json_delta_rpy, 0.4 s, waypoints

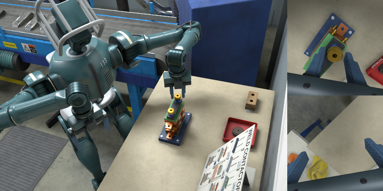R 386 -158 276, 0 0 -100, 0 100 0, 110. L 355 265 177, 0 0 -100, 58 82 0, 37. Base. Camera 1063 -327 1076, -62 37 -69, 59 80 -11

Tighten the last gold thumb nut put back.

{"right": {"position": {"x": -0.1, "y": 0.0, "z": 0.2}}, "left": {"position": {"x": -0.6, "y": 0.4, "z": -1.5}, "rotation": {"roll": 0.4, "pitch": -0.4, "yaw": 50.6}}, "base": {"forward": -0.1, "left": -0.1, "turn_left": 0.0}}
